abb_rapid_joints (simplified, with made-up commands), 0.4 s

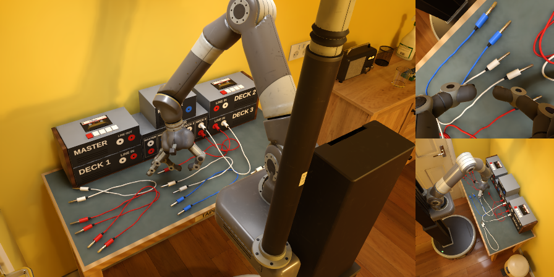R joints 13 40 30 118 -44 53 -24, 452 79 79, -23 -9 -97, 64 74 -22, 23, tips 0 -24 158, 30 125 157, 0 22 160, -30 125 157. Torso joints 803. Camera -363 570 996, 63 -45 -63, -55 -83 4
MoveAbsJ [12.8,39.6,30.0,118.2,-43.8,52.7,-23.9], v10, fine, tool0;
g_MoveTo 23.3;
Set_thumb [0.0,-24.5,157.8];
Set_index [30.3,124.8,156.9];
Set_middle [0.0,22.1,160.3];
Set_ring [-30.3,124.6,157.0];
Set_torso [803.4];

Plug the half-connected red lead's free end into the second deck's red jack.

MoveAbsJ [14.3,38.8,33.2,121.1,-56.8,42.0,-40.6], v150, fine, tool0;
g_MoveTo 23.5;
Set_thumb [0.0,-24.7,157.7];
Set_index [30.3,125.1,157.0];
Set_middle [0.0,22.3,160.2];
Set_ring [-30.3,124.6,157.3];
